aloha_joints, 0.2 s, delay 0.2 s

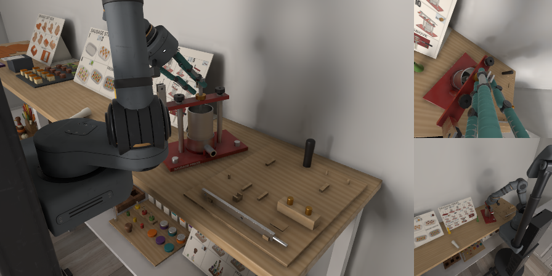R joints 59 -119 11 115 -71 67 2, 481 64 234, 65 -21 -73, 69 -23 68, 32. Torso joints 765. Base. Camera -152 -612 546, 62 62 -47, 71 -71 0
[1.021, -2.080, 0.187, 2.010, -1.242, 1.175, 0.028, 0.25, 0.765, 0.000, 0.000, 0.000]

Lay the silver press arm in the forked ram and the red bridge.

[1.000, -2.121, 0.107, 1.996, -1.202, 1.288, -0.006, 0.25, 0.765, 0.000, 0.000, 0.000]
